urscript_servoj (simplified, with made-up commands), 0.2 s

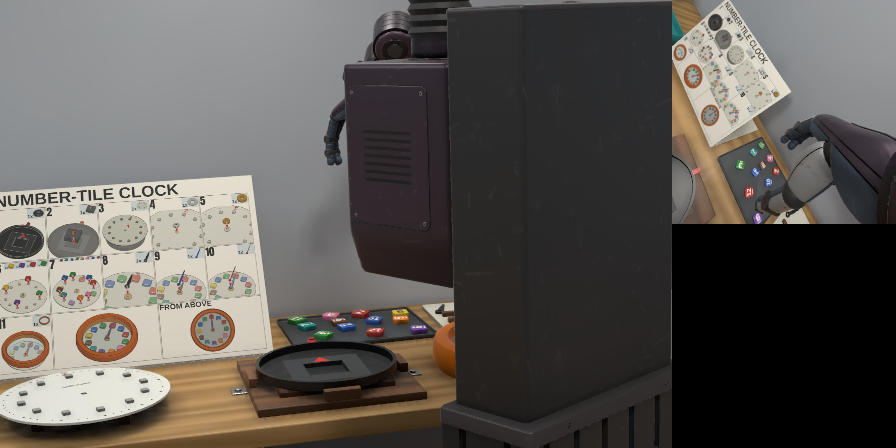R joints 128 68 -118 115 77 -68 54, 492 -277 1082, 0 1 -100, 100 -8 0, 67, tips 13 0 105, 20 79 105, 5 79 105, -8 34 55, -18 32 50. Torso joints 661. Base. Camera -738 855 1276, 74 -66 -17, -67 -74 -4
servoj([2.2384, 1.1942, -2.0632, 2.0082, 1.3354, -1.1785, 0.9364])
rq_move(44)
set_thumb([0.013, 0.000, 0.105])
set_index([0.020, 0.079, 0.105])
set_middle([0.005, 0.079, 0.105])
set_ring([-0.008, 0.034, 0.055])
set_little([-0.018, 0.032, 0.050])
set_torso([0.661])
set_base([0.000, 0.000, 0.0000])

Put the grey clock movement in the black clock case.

servoj([2.1947, 1.3131, -2.0856, 1.9915, 1.2500, -1.1668, 0.9062])
rq_move(55)
set_thumb([0.013, 0.001, 0.104])
set_index([0.020, 0.078, 0.105])
set_base([0.000, 0.000, 0.0001])
